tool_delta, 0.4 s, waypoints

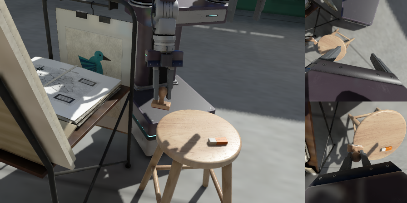R 69 461 773, 5 96 -28, 98 0 18, 30. L 341 246 988, 0 100 0, 90 0 43, 110. Camera 1035, 4 53 85, 100 -8 0

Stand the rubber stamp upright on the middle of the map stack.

R523334474513500543470 L500500500500500500500
